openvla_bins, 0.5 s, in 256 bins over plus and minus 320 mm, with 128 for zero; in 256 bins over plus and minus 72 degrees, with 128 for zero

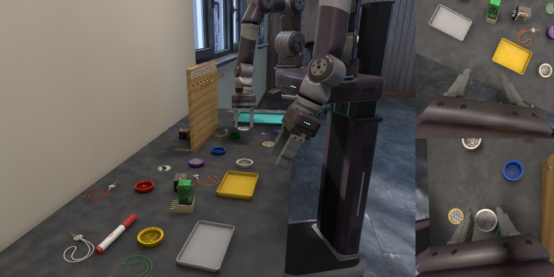R 146 -53 1194, 0 100 -5, -99 0 13, 51. L 176 44 720, -39 87 31, 3 -33 94, 62. Base. Camera 429, -4 -94 -33

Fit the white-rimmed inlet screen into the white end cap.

123 146 83 127 111 122 122 128 128 128 128 128 128 168 128 128 128
